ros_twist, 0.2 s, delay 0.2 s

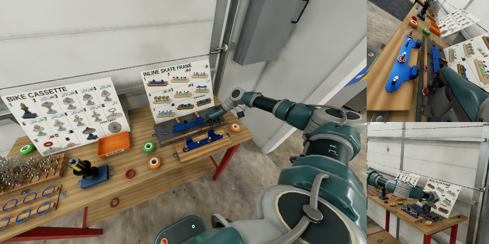R 494 -369 18, 0 0 -100, 37 93 0, 17, tips 17 24 106, 17 69 108, 6 43 74, -10 41 66, -22 39 59. Base. Head -23 48. Camera 126 -36 567, 62 -26 -74, -39 -92 0

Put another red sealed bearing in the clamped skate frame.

twist: {linear: {x: 0.003, y: -0.001, z: -0.010}, angular: {x: 0.00, y: 0.00, z: 0.00}}
gripper: {position: 0.017}
thumb: {thumb_x: 0.000, thumb_y: 0.000, thumb_z: 0.000}
index: {index_x: 0.000, index_y: 0.000, index_z: 0.000}
middle: {middle_x: 0.000, middle_y: 0.000, middle_z: 0.000}
ring: {ring_x: 0.000, ring_y: 0.000, ring_z: 0.000}
little: {little_x: 0.000, little_y: 0.000, little_z: 0.000}
cmd_vel: {linear: {x: 0.000, y: 0.000}, angular: {z: 0.00}}
head: {pan: 0.00, tilt: 0.00}
